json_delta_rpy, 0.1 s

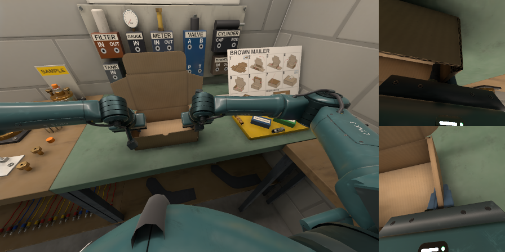R 506 -125 28, 55 -3 -83, -1 -100 3, 9. L 526 115 33, 54 1 -84, 2 100 3, 9. Base. Head -13 42. Camera 108 -18 397, 72 -16 -67, -22 -98 0

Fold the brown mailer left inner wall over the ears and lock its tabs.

{"right": {"grip": 0.00}, "left": {"position": {"x": 0.0, "y": 0.0, "z": -4.1}, "rotation": {"roll": -0.2, "pitch": 0.1, "yaw": 0.0}, "grip": 0.06}}
